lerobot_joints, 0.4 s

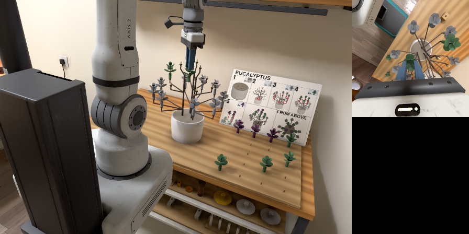R joints 5 -2 119 0 63 43, 431 -34 1224, 0 0 -100, 74 67 0, 19. Torso joints 613. Base. Camera -368 -353 1466, 80 36 -48, 44 -90 5
{"j1.pos": 5.1, "j2.pos": -1.5, "j3.pos": 119.0, "j4.pos": -0.3, "j5.pos": 62.5, "j6.pos": 42.9, "grip.pos": 17, "t1.pos": 612.7, "forward.pos": 0.0, "left.pos": 0.0, "turn_left.pos": 0.0}

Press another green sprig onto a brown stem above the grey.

{"j1.pos": -5.5, "j2.pos": -1.4, "j3.pos": 120.6, "j4.pos": 0.3, "j5.pos": 61.0, "j6.pos": 64.9, "grip.pos": 0, "t1.pos": 612.7, "forward.pos": 0.1, "left.pos": 0.0, "turn_left.pos": 0.0}
